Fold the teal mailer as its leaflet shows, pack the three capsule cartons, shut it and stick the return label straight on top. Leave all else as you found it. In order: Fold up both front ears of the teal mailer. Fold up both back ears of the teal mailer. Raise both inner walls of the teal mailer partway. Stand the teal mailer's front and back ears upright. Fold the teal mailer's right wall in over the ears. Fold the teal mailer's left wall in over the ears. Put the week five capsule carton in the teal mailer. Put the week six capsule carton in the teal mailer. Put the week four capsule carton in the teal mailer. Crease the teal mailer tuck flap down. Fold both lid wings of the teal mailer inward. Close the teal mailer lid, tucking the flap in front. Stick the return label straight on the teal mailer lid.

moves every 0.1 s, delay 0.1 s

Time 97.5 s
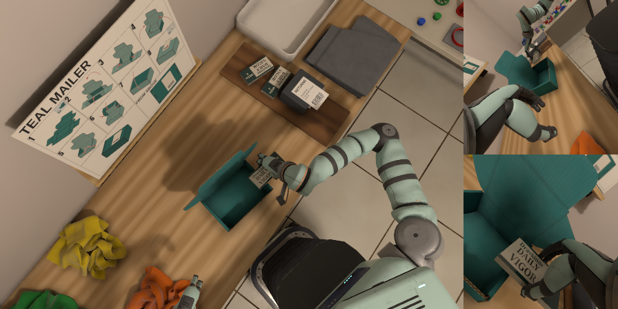C577 R528768296500600500433501574053t513505605i518571606m504571605e610736313 L472751207499600499467499406039t513487605i517435606m504435605e478680121

R463500467
R465505469
R470513472
R482527483
R494539494
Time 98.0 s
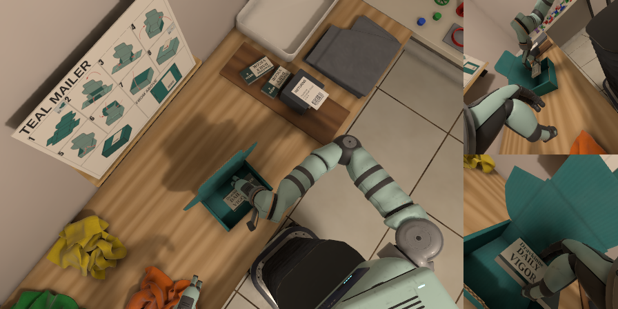C577 R507772279501600500433501574053t513505605i518571606m504571605e584738304 L471751207499600499467499406039t513487605i517435606m504435605e478680121

R501541499
R503537501
R503528500
R502519500
R501508500
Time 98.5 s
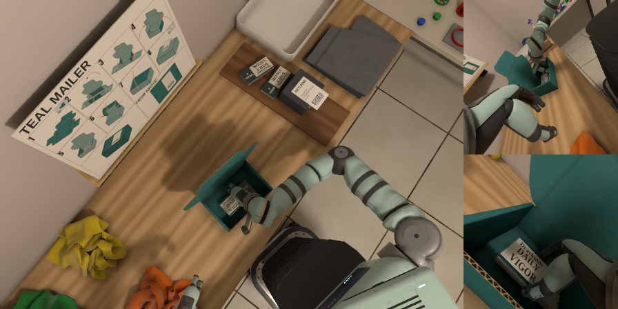C577 R505793278500600500433501574053t513505605i518571606m504571605e586750299 L472751207499600499467499406039t513487605i517435606m504435605e478680121

R502501500500501500500
R502499500
hold
hold
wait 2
R502498501
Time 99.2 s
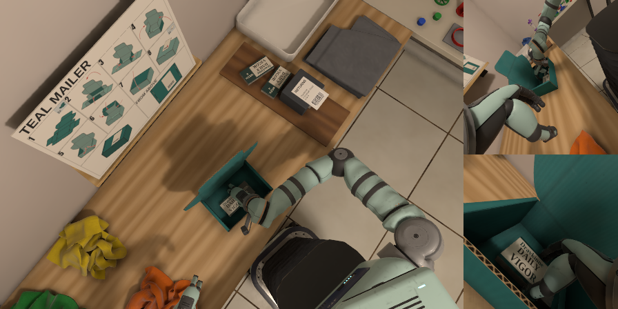C577 R506795278500600500433501574053t513505605i518571606m504571605e586751299 L472751207499600499467499406039t513487605i517435606m504435605e478680121

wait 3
Rt500505500i500497500m500498500
Rt501500500i500499500m500499500
Rt500499500i500501500m500501500
Rt500499500i500502500m500502500
Rt500499500i500503500m500503500
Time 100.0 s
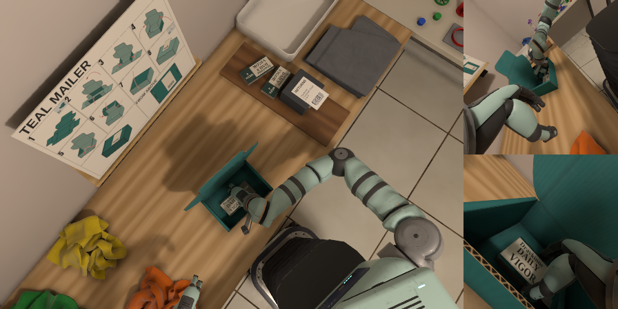C577 R506795278500600500433501574056t514503605i518572606m504572605e586751299 L472751207499600499467499406039t513487605i517435606m504435605e478680121

Rt500498500i500503500m500503500
Rt500492500i500509500m500509500
Rt499493500
Rt499496500
hold
R501490500
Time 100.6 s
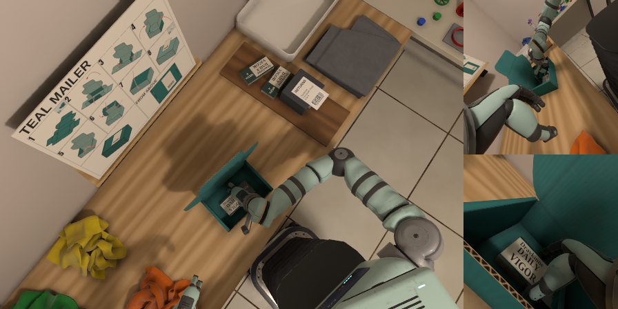C577 R506795278500600500433501574073t513496605i518582606m503582605e586751299 L472751207499600499467499406039t513487605i517435606m504435605e478680121

R501473500
R503460501e495480509
R507452504
R516456512
R529470523
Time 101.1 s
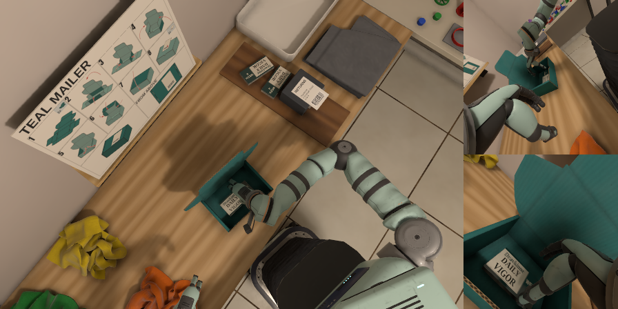C577 R508777280500600500433500574073t513496605i518582606m503582605e585743303 L471751207499600499467499406039t513487605i517435606m504435605e478680121

R538483531
R541491535
R541494537500501499500
R539495538500502499500
R536495539500502500500
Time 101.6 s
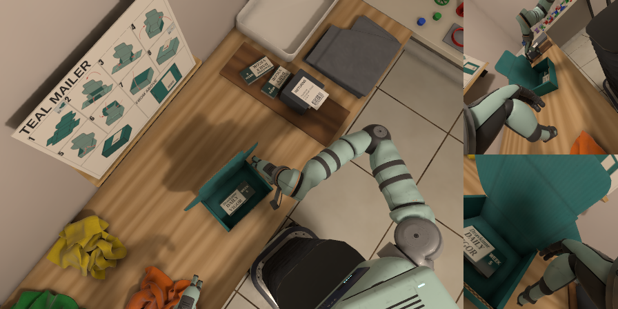C577 R530769299500600499434501575073t513496605i518582606m503582605e613736314 L472751207499600499467499406039t513487605i517435606m504435605e478680121

R534496542501503500500
R529497544501503499500
R522497547500504499500
R510496550500504500500
R496496550500504500500
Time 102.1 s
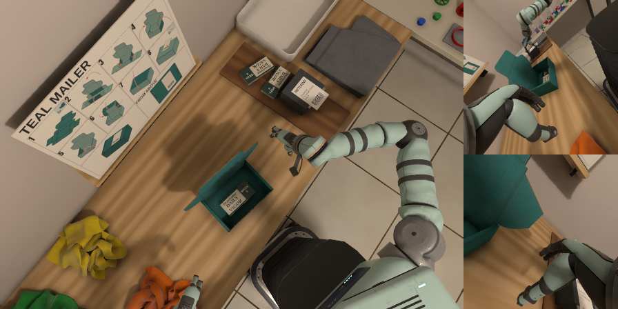C577 R544768322501600499438501579073t513496605i518582606m503582605e631731314 L472751207499600499467499406039t513487605i517435606m504435605e478680121

R485497548501505500500
R476497546501505500500
R472497544501505500500
R470497543501505501500
R469498542501504501500
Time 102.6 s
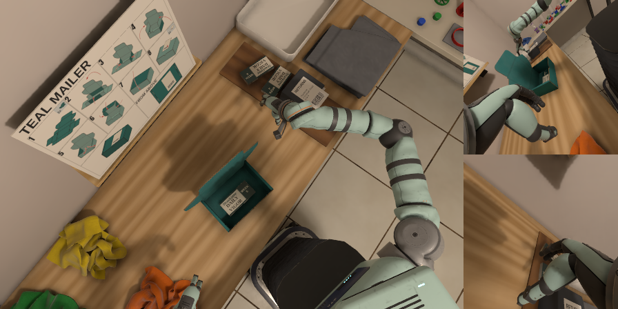C577 R533767349501600499445501584073t513496605i518582606m503582605e621732315 L472751207499600499467499406039t513487605i517435606m504435605e478680121

R469497542501504500500
R477497532502504500500
R489498514
hold
hold
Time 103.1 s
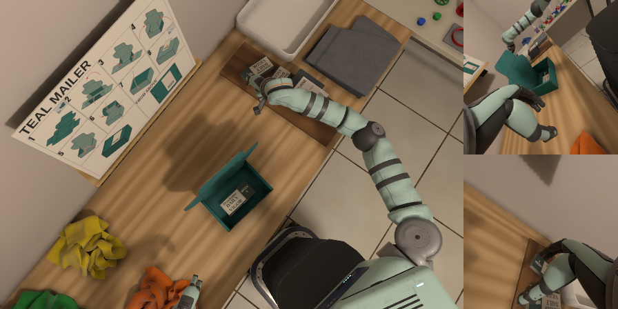C577 R522767366501600499450501587073t513496605i518582606m503582605e601730313 L471751207499600499467499406039t513487605i517435606m504435605e478680121

hold
hold
hold
R499499498
hold
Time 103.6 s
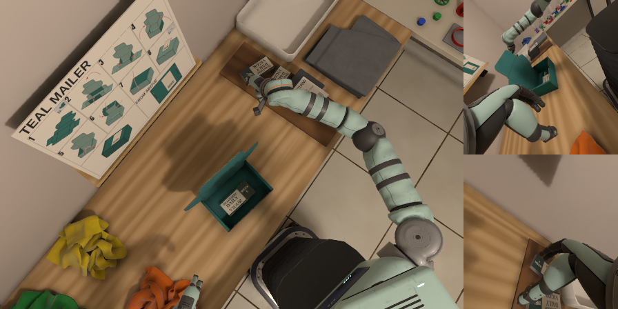C577 R522767365501600500450500587073t513496605i518582606m503582605e601730313 L472751207499600499467499406039t513487605i517435606m504435605e478680121

hold
hold
B502496501
B506486505
L502499501500500500500 B513473510
B519462513
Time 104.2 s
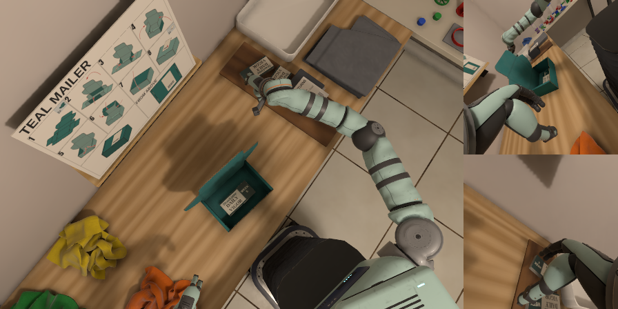C577 R521766366501600501450500586073t513496605i518582606m503582605e601730316 L472751208499600500468499405039t513487605i517435606m504435605e480680122

B522454515
L502498504 B523452516
B521456515
B517465512
B511477508
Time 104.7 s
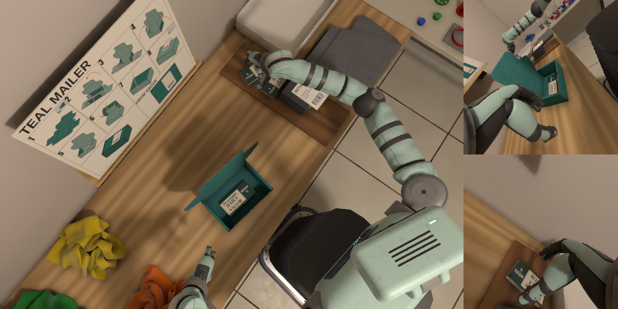C577 R523768389500600499445501584073t513496605i518582606m503582605e604730341 L483751228499600499473498404039t513487605i517435606m504435605e494680141

B505490504
hold
hold
hold
hold
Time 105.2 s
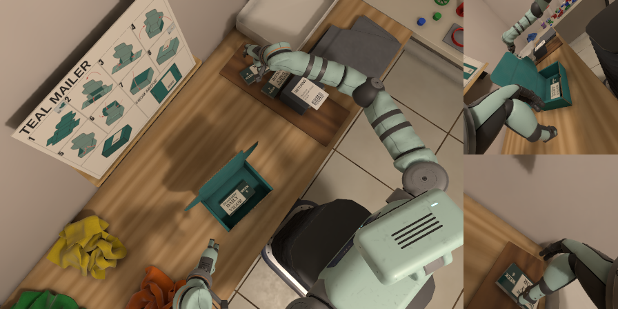C577 R522766392501600500444500583073t513496605i518582606m503582605e605730347 L484751231499600499475499403039t513487605i517435606m504435605e498680145

hold
hold
hold
hold
hold
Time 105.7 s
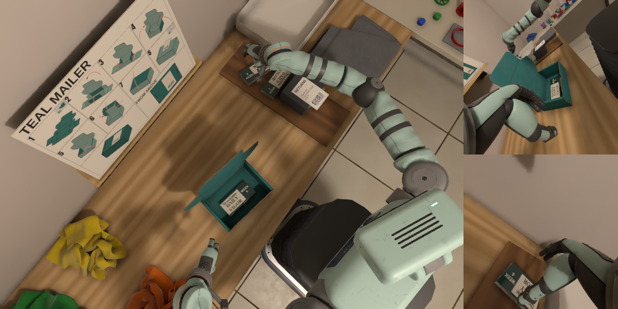C577 R522767393500600500444500583073t513496605i518582606m503582605e605730347 L484751232499600499474499403039t513487605i517435606m504435605e498680146

R507514508
R512530516
R512534516
R509533512500500501500
R506530506
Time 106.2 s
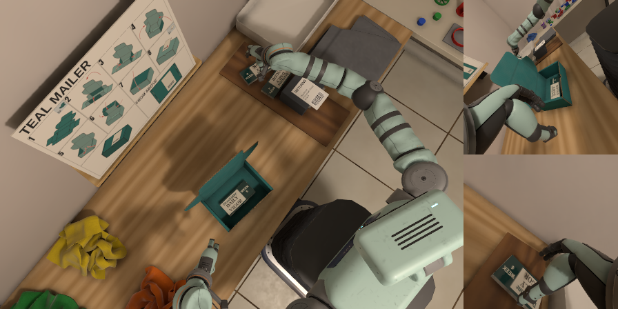C577 R525778398501600500444500583073t513496605i518582606m503582605e606735346 L484751232499600499474499403039t513487605i517435606m504435605e498680146

R503526501
R502515499
hold
hold
hold
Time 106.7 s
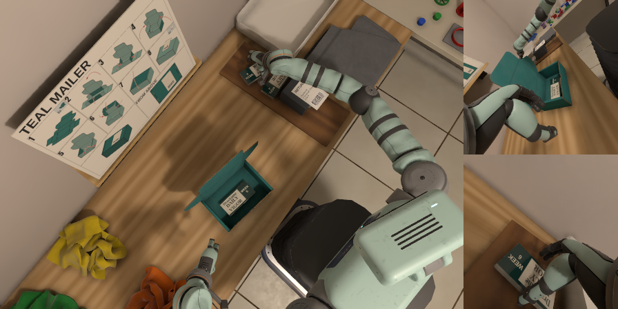C577 R527789400500600500444500583073t513496605i518582606m503582605e605739345 L484751232499600499474499403039t513487605i517435606m504435605e498680146

hold
hold
R502498500
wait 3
R503503501t500503499i500496499m500494500
R505507503t500509499i500490499m500489500
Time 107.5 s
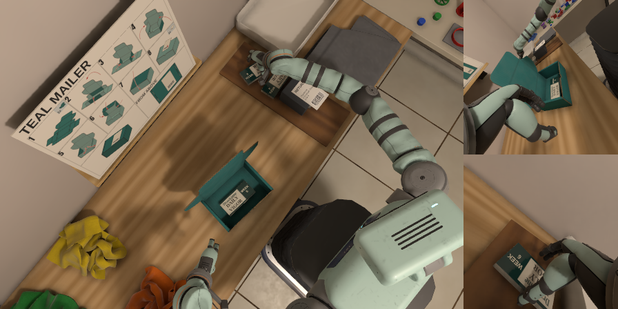C577 R527789400500600500444500583072t513496605i518582606m503582605e606739345 L484751232499600499474499403039t513487605i517435606m504435605e498680146

R504509502t500510499i500490500m500494500
R502507500t500504500i500494500m500495500
R501503499t500501500m500499500
Rt500504500i500496500m500498500
Rt500510500i500494500m500497500
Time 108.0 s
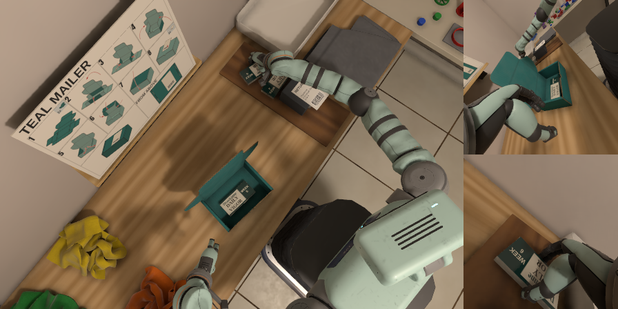C577 R528793401500600500444500583056t513504604i518572605m504573605e605741344 L484751232499600499474499403039t513487605i517435606m504435605e498680146

Rt501512500i500492500m500496500
hold
Rt501512500i500491500m500495500
hold
Rt500511500i499492500
R501495499t500510499m500497499
R500477497i500493499
R497458495
R492452487t501510500i500494500
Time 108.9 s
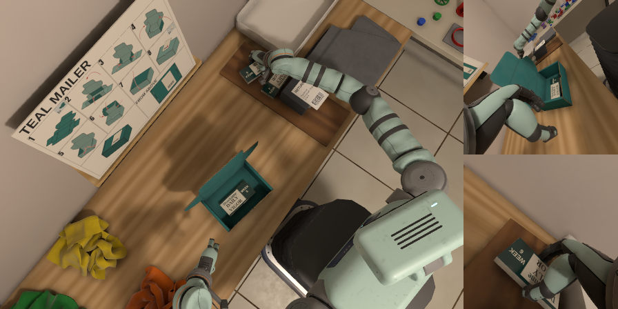C577 R527787400500600500444500583053t512505604i518571605m503572605e606740345 L484751232499600499474499403039t513487605i517435606m504435605e498680146

R486457476t501508500i500495500m500498500e494482503
R486466467500499500500t501506500i500496500
R490475459t501505500m500499500
R503484455499499500500t500505500
R516492454499498500500m500498500
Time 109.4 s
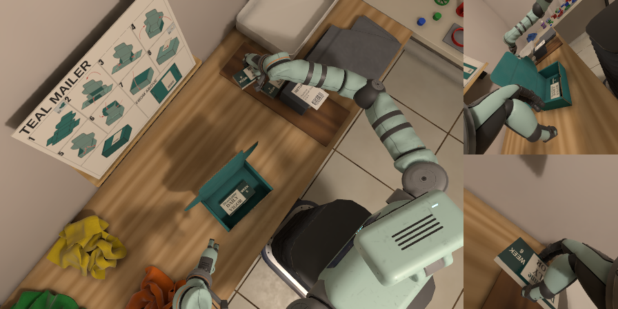C577 R522768381500600501443499582054t513505604i518571605m504572605e609733347 L484751231499600499474499403039t513487605i517435606m504435605e498680146

R524497454499498500500t500506500
R527499455499498500500t500507500
R527500455499498499500
R527500455499498499500
R527500455499498499500
